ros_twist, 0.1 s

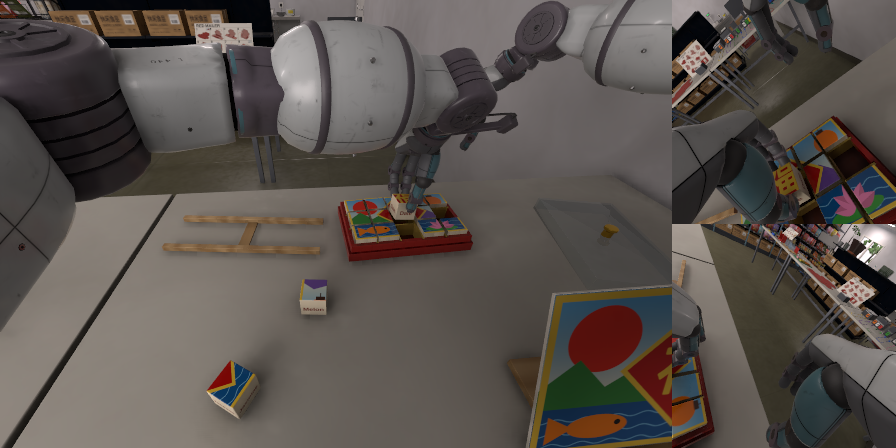R 810 -519 154, 0 0 -100, 88 48 0, 53, tips 22 22 153, 30 95 155, 6 94 155. L 698 -341 90, -9 12 -99, -98 19 11, 39, tips 21 -28 153, 30 -87 155, 5 -88 155. Base. Camera 267 -28 430, 73 -25 -63, -33 -94 0

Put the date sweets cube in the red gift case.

right_twist: {linear: {x: 0.000, y: 0.000, z: 0.000}, angular: {x: 0.00, y: 0.00, z: 0.00}}
right_gripper: {position: 0.053}
right_thumb: {thumb_x: 0.000, thumb_y: 0.000, thumb_z: 0.000}
right_index: {index_x: 0.000, index_y: 0.000, index_z: 0.000}
right_middle: {middle_x: 0.000, middle_y: 0.000, middle_z: 0.000}
left_twist: {linear: {x: -0.011, y: -0.007, z: -0.015}, angular: {x: -0.08, y: 0.03, z: -0.09}}
left_gripper: {position: 0.025}
left_thumb: {thumb_x: 0.000, thumb_y: 0.000, thumb_z: 0.000}
left_index: {index_x: 0.000, index_y: 0.000, index_z: 0.000}
left_middle: {middle_x: 0.000, middle_y: 0.000, middle_z: 0.000}
cmd_vel: {linear: {x: 0.000, y: 0.000}, angular: {z: 0.00}}
